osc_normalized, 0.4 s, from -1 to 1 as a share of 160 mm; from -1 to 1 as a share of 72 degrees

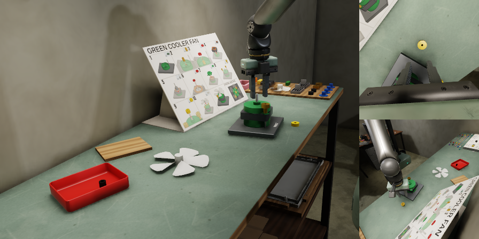R 492 -248 84, 0 0 -100, -70 -72 0, 33. Base. Camera 79 846 404, 53 -78 -33, -84 -54 -7

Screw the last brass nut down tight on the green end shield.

[0.085, -0.165, -0.172, 0.001, -0.002, 0.408, 0.40, 0.000, 0.000, 0.000]
